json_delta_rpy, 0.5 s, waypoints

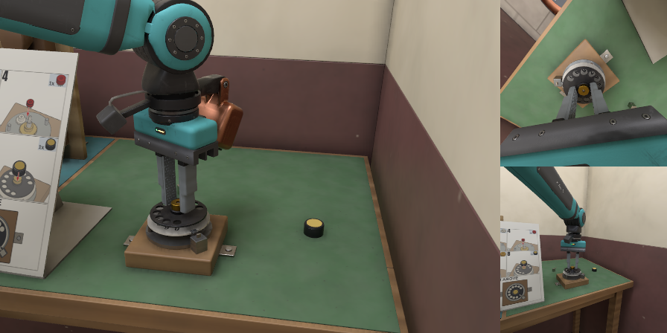R 279 -380 882, 0 0 -100, 64 77 0, 26. Camera -291 -452 1189, 91 -4 -41, -4 -100 2

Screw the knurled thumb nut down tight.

{"arm": {"position": {"x": 0.5, "y": 0.0, "z": 0.1}, "rotation": {"roll": 0.3, "pitch": -0.3, "yaw": 59.8}, "grip": 0.10}}
